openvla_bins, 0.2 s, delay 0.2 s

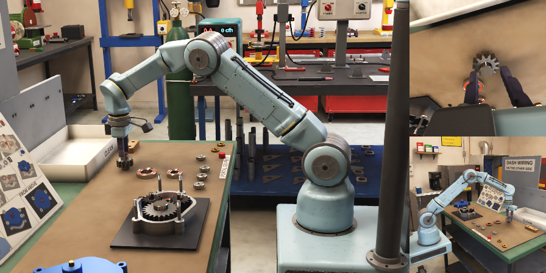R -251 48 1522, 3 95 30, 12 -30 95, 37. Base. Camera 563, -3 -95 -30

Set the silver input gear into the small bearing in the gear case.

128 131 130 128 128 128 131 128 128 128
